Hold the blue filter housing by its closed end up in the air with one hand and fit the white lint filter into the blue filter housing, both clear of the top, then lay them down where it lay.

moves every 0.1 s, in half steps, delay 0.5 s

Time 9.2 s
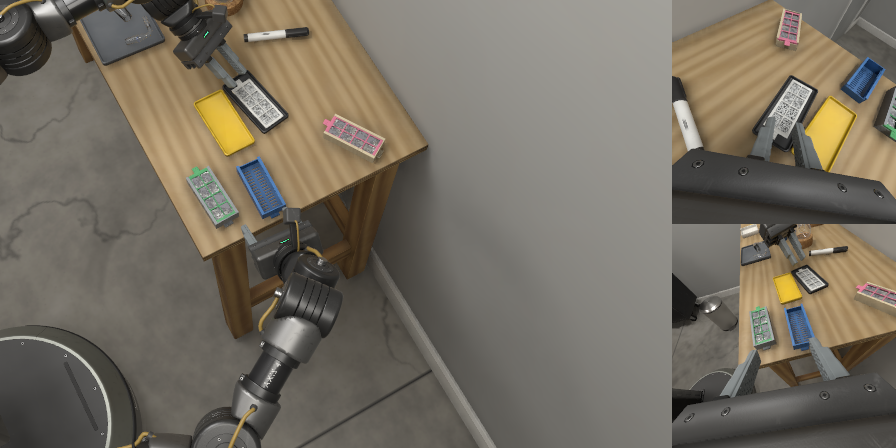C568 R493835382464561571589499545069e483802283 L476848461560572464449500414025e387797444

R504510505 L496502498
hold
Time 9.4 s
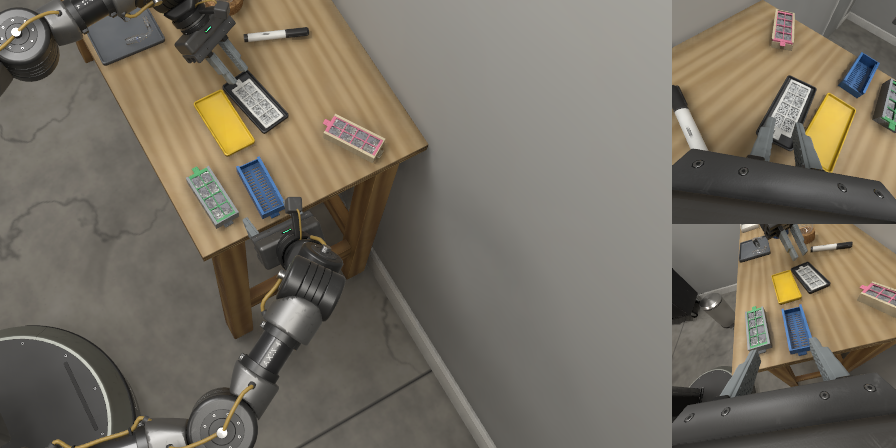C568 R494838387463562569588500547069e481800290 L477847462558571460442501418025e391795441

hold
hold
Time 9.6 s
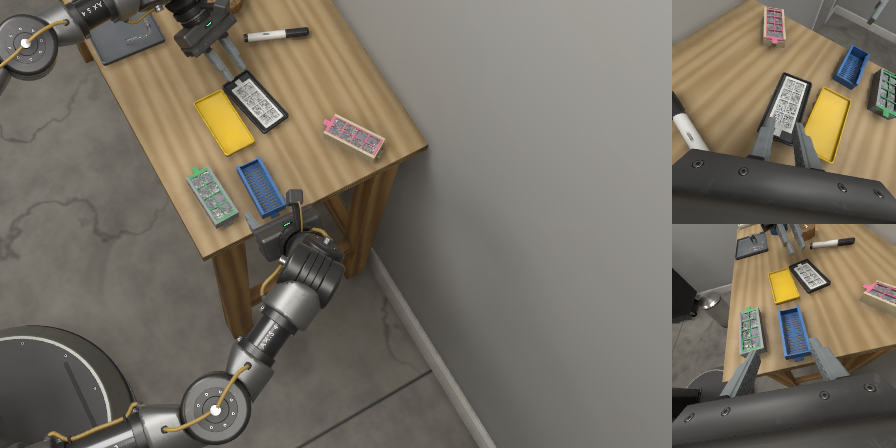C568 R494841391462563568588500548069e478800296 L476847463553571455435501424025e392796440

hold
hold
